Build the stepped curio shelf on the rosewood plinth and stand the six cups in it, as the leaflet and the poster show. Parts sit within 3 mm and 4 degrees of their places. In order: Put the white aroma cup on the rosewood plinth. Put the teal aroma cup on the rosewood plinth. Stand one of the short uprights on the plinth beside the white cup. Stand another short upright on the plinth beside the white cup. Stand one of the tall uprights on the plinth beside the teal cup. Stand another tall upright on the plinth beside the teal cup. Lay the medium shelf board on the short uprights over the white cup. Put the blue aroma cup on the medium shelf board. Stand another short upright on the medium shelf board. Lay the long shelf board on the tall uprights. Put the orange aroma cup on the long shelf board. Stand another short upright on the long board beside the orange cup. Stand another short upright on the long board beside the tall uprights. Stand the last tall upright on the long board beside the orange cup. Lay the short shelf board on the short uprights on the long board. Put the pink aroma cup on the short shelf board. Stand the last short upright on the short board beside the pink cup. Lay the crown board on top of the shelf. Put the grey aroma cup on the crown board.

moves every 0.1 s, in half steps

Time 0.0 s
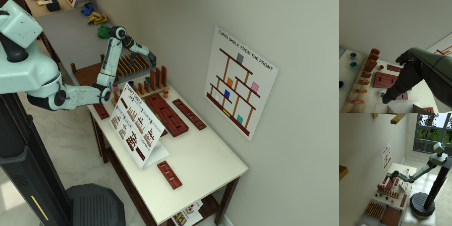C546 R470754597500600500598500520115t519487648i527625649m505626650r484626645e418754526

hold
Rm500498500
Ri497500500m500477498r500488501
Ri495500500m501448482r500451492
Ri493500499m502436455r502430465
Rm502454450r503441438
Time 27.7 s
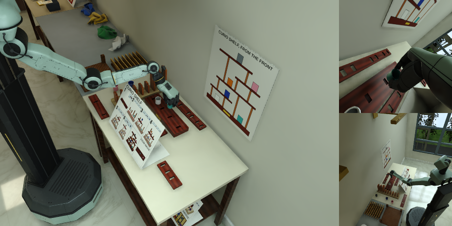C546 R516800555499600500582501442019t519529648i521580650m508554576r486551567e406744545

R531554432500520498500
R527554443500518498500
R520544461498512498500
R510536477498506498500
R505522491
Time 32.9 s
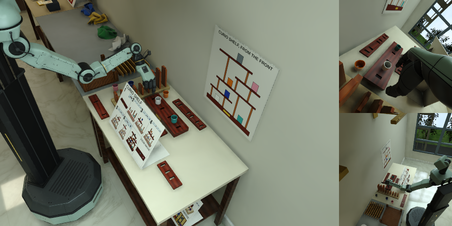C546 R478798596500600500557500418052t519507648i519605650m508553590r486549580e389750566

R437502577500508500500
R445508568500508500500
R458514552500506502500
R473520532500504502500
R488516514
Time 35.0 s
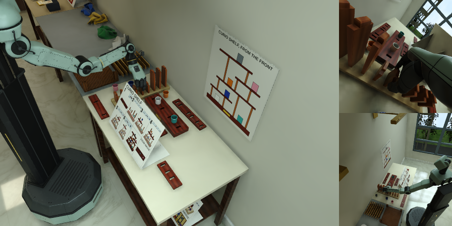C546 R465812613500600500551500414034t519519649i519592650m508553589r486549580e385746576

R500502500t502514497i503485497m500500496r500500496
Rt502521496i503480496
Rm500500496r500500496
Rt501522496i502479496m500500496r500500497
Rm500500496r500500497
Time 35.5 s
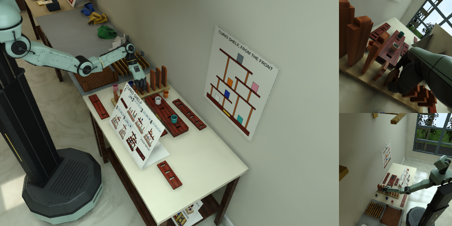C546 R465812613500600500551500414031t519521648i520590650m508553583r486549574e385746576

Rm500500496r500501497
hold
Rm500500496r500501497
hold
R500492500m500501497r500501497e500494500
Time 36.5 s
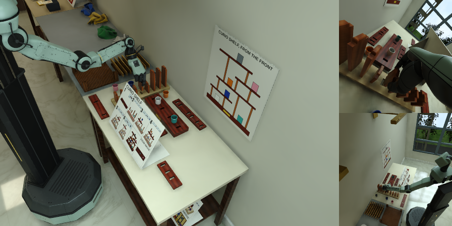C546 R465800612500600500551500414032t519521648i519590650m508554576r486551568e385738576

R500460500e500460500
R500460500e500458500
R500460500e500458500
R500460500e500460500
R500466500e500460500
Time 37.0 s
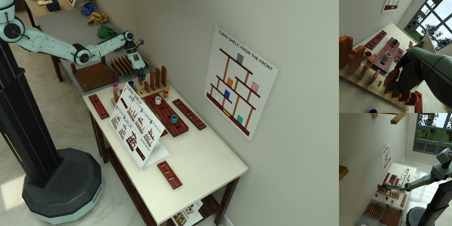C546 R465789613500600500551500414032t519521648i519590650m508554576r486551568e385726576

R500476500e502462500
Re500478500
hold
hold
hold
hold
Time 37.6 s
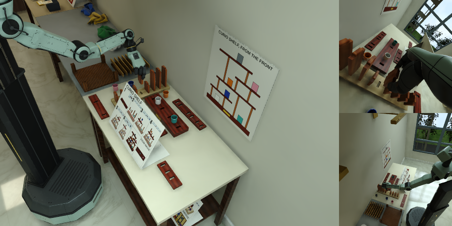C546 R465788613500600500551500414032t519521648i519590650m508554576r486551568e385721576

R503500496500492500500
R507502491500482500500
R514504488500474500500
R516504488500468500500
R518506487500464500500
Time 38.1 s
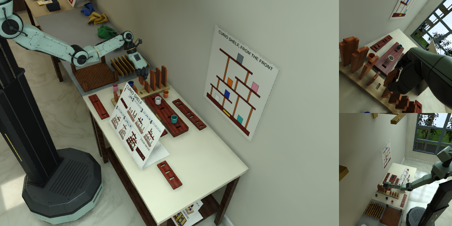C546 R468788611500600500566500425032t519521648i519590650m508554576r486551568e383727571

R518508487500464498500
R516508486500464498500
R516508486500464500500
R518508487500464500500
R518508487502464498500
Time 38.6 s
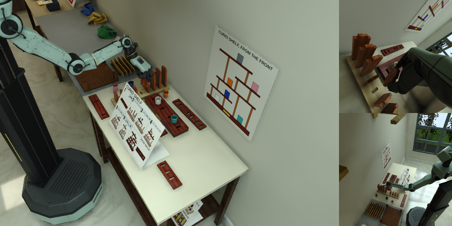C546 R473791607499600499588500453032t519521648i519590650m508554576r486551568e379734562

R518508487502464498500
R516508486500464498500
R516508486500466500500
R516508488502466500500
R518508487502464498500
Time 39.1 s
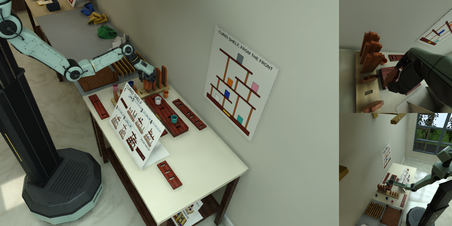C546 R478793604500600500599500485032t519521648i519590650m508554576r486551568e377738554

R518508487500464498500
R518506487500464500500
R516510486502464500500
R516510486502464500500
R516510486500464500500
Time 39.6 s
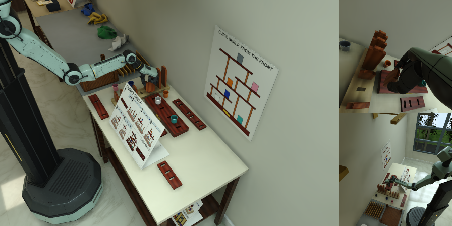C546 R482796600500600500598500521032t519521648i519590650m508554576r486551568e378739548

R518512487500466500500
R518514487502466500500
R516516488502468500500
R514520490502474500500
R509524493502482500500
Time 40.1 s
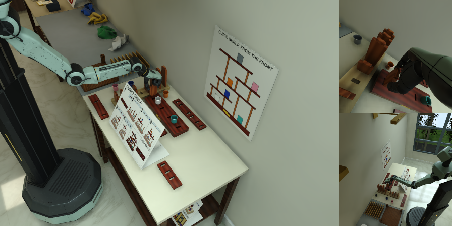C546 R487800597500600500587500550032t519521648i519590650m508554576r486551568e384737544

R505524495500490500500
hold
R500502500500498498500
hold
hold
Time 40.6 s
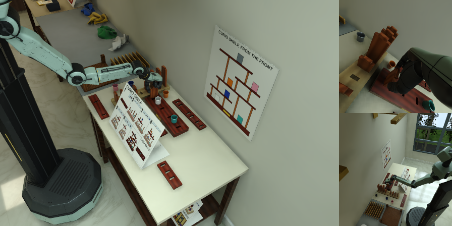C546 R488803596500600500584500554032t519521648i519590650m508554576r486551568e386737544

hold
R500504500
R498508500
R498510498502502500500
R498510498
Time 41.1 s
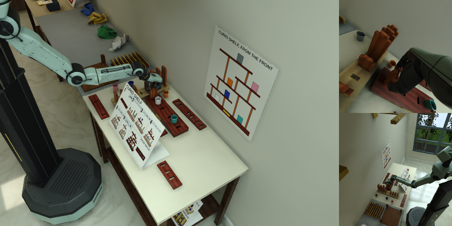C546 R488805596500600500584500554032t519521648i519590650m508554576r486551568e385737544

R500510498
R500510500
R500510500
R500510500
R498512500
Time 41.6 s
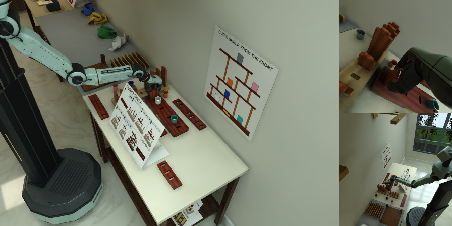C546 R488808596500600501585499553032t519521648i519590650m508554576r486551568e386736544

R498508500
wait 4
Rt501515498i502485498r500501499
Rt500504500i500496500r500501500
Rt500499500i500501500r500499500
Rr500499501
Rt500499500
Rt500499500i501500500
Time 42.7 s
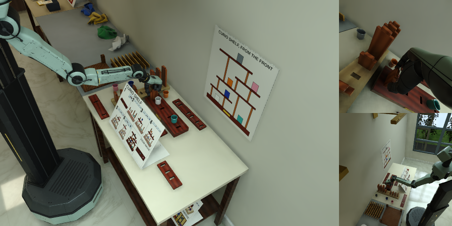C546 R487809596500600501585499553035t519519649i519592650m508554576r486551568e386736544

Rt500497500i500503500
Rt500493500i500508500m500499504r500499503
Rt500491500i500511500m500500507r500499506
Rt500491500i500509500m500500507r500498508
Rm500500507r500499507
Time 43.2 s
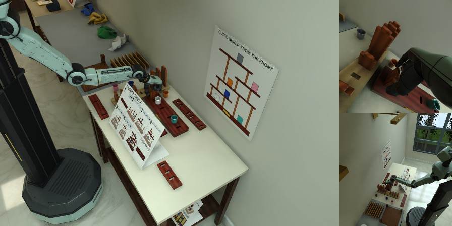C546 R487809596500600501585499553049t519510649i519603650m508553583r486549574e386736544

Rm500499506r500499505
R500494500m500499505
R500474500
R500456500
R498452500500502500500
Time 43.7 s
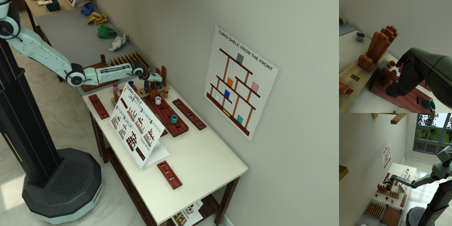C546 R488802596501600501585499553052t519507649i519605650m508552589r486548579e385737544

R494458501500508500500
R487468504500516500500
R481476507500526500500
R476484508500534500500
R474492508500536502500r500500501
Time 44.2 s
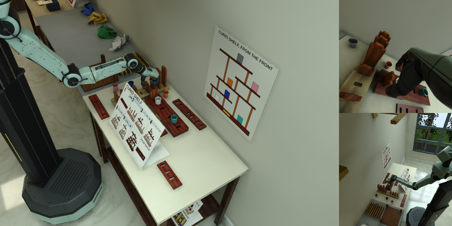C546 R483795597501600501595499532052t519507649i519605650m508552589r486548579e379740544

R474498508498536502500
R474500510498538500500
R472502510500538500500
R472500510500536500500
R472500510498536502500
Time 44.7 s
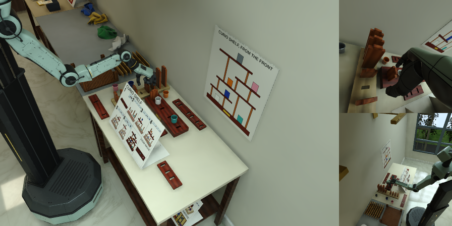C546 R475795600501600501600499497052t519507649i519605650m508552589r486548580e373742548

R474502508498538502500
R474502508500538500500
R472502510500536502500
R472500510498536502500
R474500510498538500500
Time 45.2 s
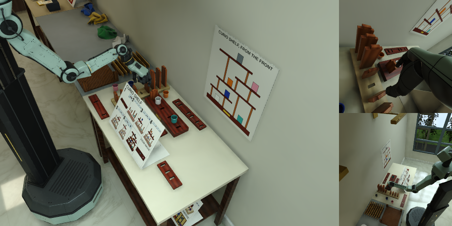C546 R468795602501600500592499461052t519507649i519605650m508552589r486548580e371741554

R474502508500538502500
R474502510500536502500
R474502510500536502500
R472502508498538502500
R472502508498538502500
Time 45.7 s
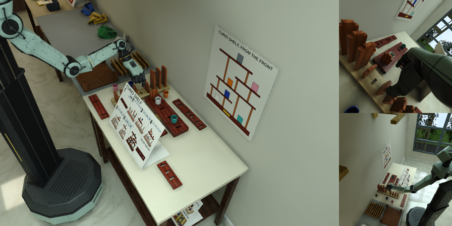C546 R460796605501600500572500431052t519507649i519605650m508552589r486548580e373737562

R472508508500536502500
R476512508500532502500
R481516507500528502500
R487520504500520502500
R492522501500510500500
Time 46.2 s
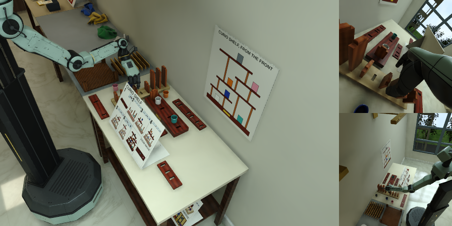C546 R455800606500600500552500415052t519507649i519605650m508552589r486548580e376732568

R496512499500504500500
hold
R500500500
hold
hold
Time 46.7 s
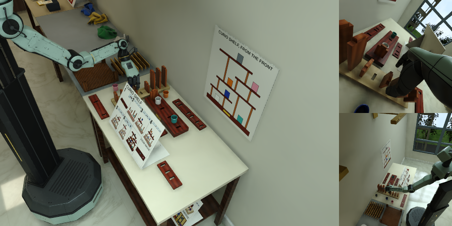C546 R455802606500600500551500414052t519507649i519605650m508552589r486548580e377732569

R500502500t500501500
R502514500t500505500i500497500
R502528502500502500500t500508500i500493500
R500536502t500510500i500490500
R500538500t500511500i500490500
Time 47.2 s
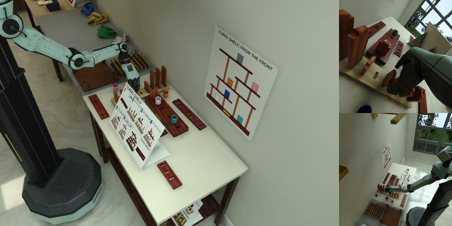C546 R455808607500600500551500414039t519516649i519596650m508552589r486548580e378730570

R500532498t500510500i500490500
R500520500t501510500i501489500
R500510500t501500500i501497500
Rt501508499i501490498m500500498r500501497
Rt501516497i502482496m500500496r500500496
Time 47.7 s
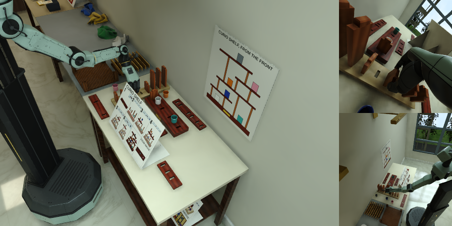C546 R455812607500600500551500414032t519520649i520590650m508552588r486549578e379728572

Rt501520496i502481496
Rt502522496i503479496m500500496r500500497
Rm500500496r500500497
Rt501521496m500500496r500500497
Rm500500496r500501497
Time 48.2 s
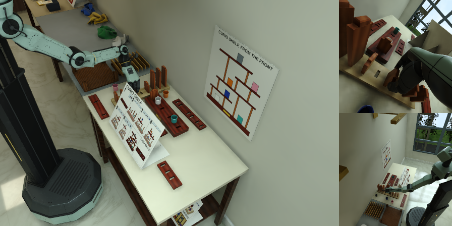C546 R455812607500600500551500414031t519521649i520590650m508552581r486548573e379728572

Rm500500496r500501497
hold
R500496500m500501497r500501497
R500478500
R502460498500498500500
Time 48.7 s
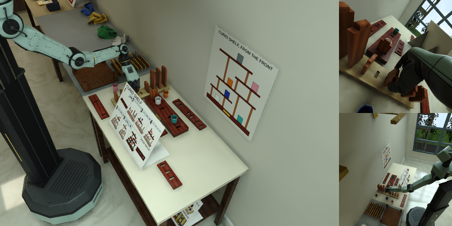C546 R455809607500600500551500414031t519521648i520590650m508553577r486550569e379729571

R509450493500492500500m500501499r500501498
R516450488500484500500
R525452480500474500500
R534454475500468500500
R538458474500464500500
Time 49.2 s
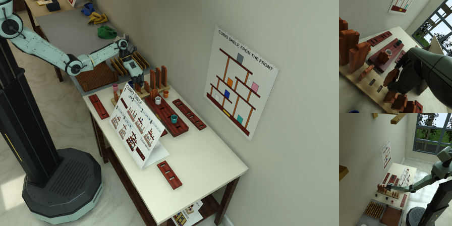C546 R462796602500600500569500427032t519521648i520590650m508554576r486551567e375735563

R539464472500462500500
R537468471500464500500
R538468474500464500500
R538472474500462498500
R538476474500462498500
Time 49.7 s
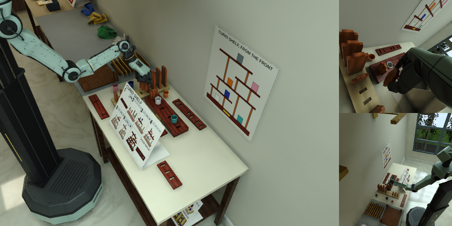C546 R472787594500600500590500457032t519521648i520590650m508554576r486551567e374740554

R537482471500464498500
R539484472500464498500
R538490474500462500500
R538494474500462500500
R537500473502464498500
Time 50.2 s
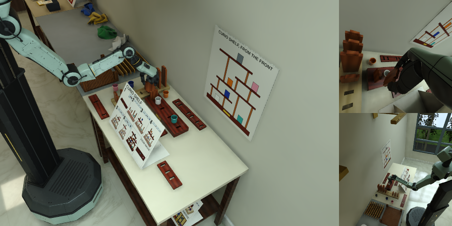C546 R483784587500600499600500492032t519521648i520590650m508554576r486551567e377740547

R537504473502464498500
R537510471500464500500
R539512472500464500500
R538516474502464500500
R538522474502462500500
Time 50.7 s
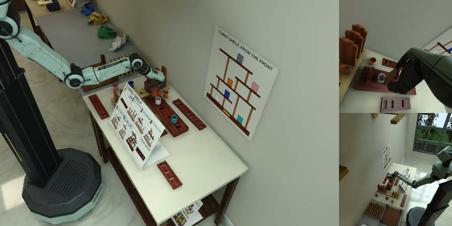C546 R494788579499600500596501527032t519521648i520590650m508554576r486551567e384738541

R538528474502462498500
R535536473502464498500
R530548476500470500500
R523556483500478500500t503521496r500501500
R513550492502486500500
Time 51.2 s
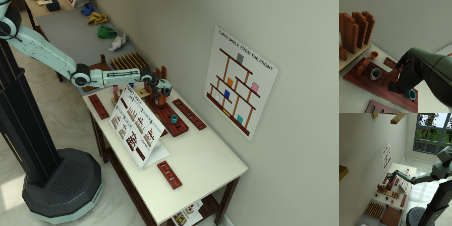C546 R502800573500600500585501553032t520521648i520590650m508554576r486552567e395731536

R505538497
R500520498
hold
R498500502
hold
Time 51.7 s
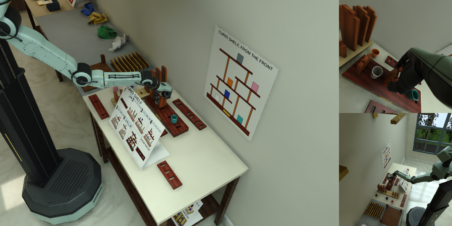C546 R503804573500600500584500554032t520521649i520590650m508554576r486552567e397730536

hold
hold
R500502498
R500506498498498500500
R501510496
R500510498500500498500
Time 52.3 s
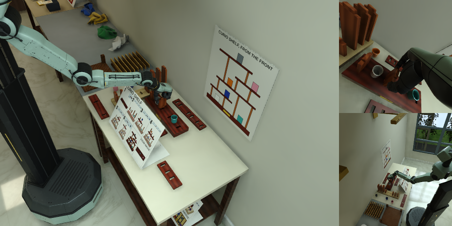C546 R503805573500600499584501554032t520521649i520590650m508554576r486552567e398729536

R500510498t500521496
R500510498
R500510498
R500510500
R500510500
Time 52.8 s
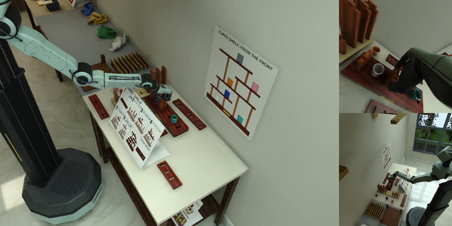C546 R503808572500600500584500554032t519521648i520590650m508554576r486552567e398729536

R500508500
hold
hold
R498500500
hold
